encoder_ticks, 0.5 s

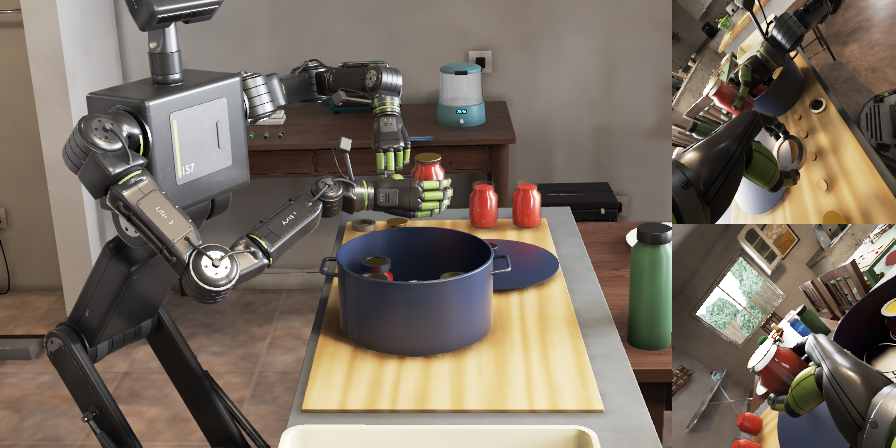R joints 46 -2 -71 94 -17 -41 145, 466 268 1026, 14 99 -8, 99 -14 0, 52, tips 15 13 124, 20 80 125, 4 81 125, -13 83 121, -28 84 109. L joints 110 107 -103 129 107 -67 -31, 297 351 984, -1 2 -100, -62 78 2, 51, tips 15 -14 124, 24 -81 125, 7 -79 125, -10 -43 56, -22 -42 51. Torso joints 411. Base. Camera 1488 -1437 1634, -56 76 -33, 81 58 -5
2569,2025,1245,3114,1849,1579,3696,52,15,13,124,20,80,125,4,81,125,-13,83,121,-28,84,109,3300,3271,879,3521,3265,1281,1690,51,15,-14,124,24,-81,125,7,-79,125,-10,-43,56,-22,-42,51,411,0,0,2048

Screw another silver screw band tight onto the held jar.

2573,2026,1244,3117,1855,1575,3694,37,16,50,114,21,60,122,4,71,123,-12,77,121,-28,80,110,3310,3081,1026,3631,2950,1146,2562,36,18,-40,119,23,-68,123,6,-67,122,-10,-44,56,-22,-42,51,410,0,0,2048
